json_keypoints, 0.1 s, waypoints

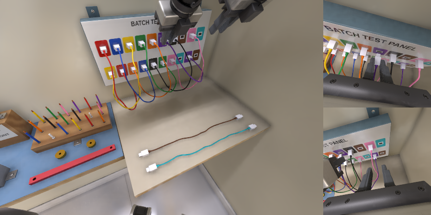R 588 -92 291, 54 36 -77, 55 -84 0, 26. L 574 64 255, 51 34 -79, 55 -83 0, 15. Base. Head 9 46. Camera 120 12 396, 69 11 -71, 15 -99 0
{"right": {"points": [524.0, -134.6, 382.6, 575.8, -72.9, 290.8, 601.0, -111.1, 290.7]}, "left": {"points": [512.9, 22.9, 349.8, 583.9, 49.3, 255.2, 564.7, 78.2, 255.2]}, "base": [0.0, 0.0, 0.000], "head": [0.153, 0.796]}

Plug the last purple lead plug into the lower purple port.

{"right": {"points": [523.2, -134.5, 382.0, 575.9, -72.7, 290.7, 600.9, -110.9, 290.7]}, "left": {"points": [526.4, 30.8, 350.6, 593.0, 63.2, 255.6, 581.9, 79.9, 255.7]}, "base": [0.5, 0.2, 0.001], "head": [0.151, 0.793]}
